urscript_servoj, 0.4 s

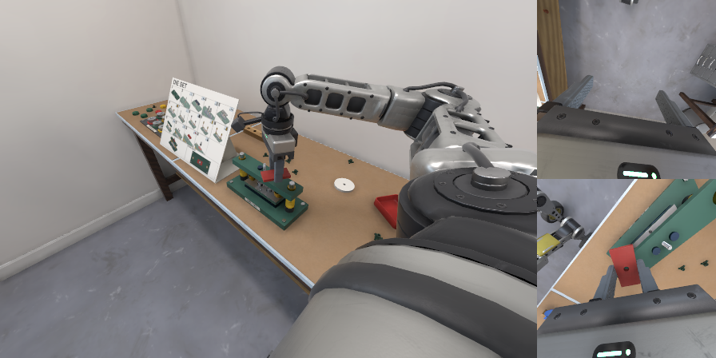R joints 71 79 -65 115 -91 97 -24, 370 -367 948, 0 0 -100, 85 -53 0, 36. L joints 133 35 -113 87 124 -97 46, 450 187 1143, 0 0 -100, 0 100 0, 110. Torso joints 386. Base. Head -46 40. Camera 100 -61 1269, 53 -55 -64, -72 -70 0
servoj([1.2375, 1.3844, -1.1418, 1.9987, -1.5866, 1.6868, -0.4174]) # right
rq_move(172) # right
servoj([2.3265, 0.6194, -1.9715, 1.5108, 2.1606, -1.6862, 0.8031]) # left
rq_move(0) # left
set_torso([0.386])
set_base([0.000, 0.000, 0.0000])
set_head([-0.8000, 0.7003])

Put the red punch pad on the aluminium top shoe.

servoj([1.2378, 1.3558, -1.1358, 1.9454, -1.5982, 1.6972, -0.2596]) # right
rq_move(195) # right
set_head([-0.7989, 0.6999])
